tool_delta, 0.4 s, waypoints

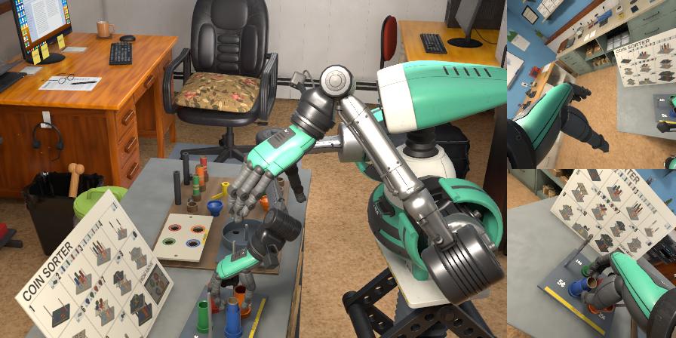R -38 875 1072, 1 100 -4, -100 1 7, 33, tips 15 22 124, 23 71 125, 6 70 125, -10 41 62, -22 40 56. L 27 496 862, 0 100 1, 93 0 37, 96, tips 15 12 123, 21 -106 124, 4 -106 125, -13 -107 122, -28 -104 102. Base. Camera 977, 0 45 89, 100 -1 0

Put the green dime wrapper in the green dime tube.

R486504434500500501499t500500500i500501500m500501500r500500503l501500503 L500500500 B500500500
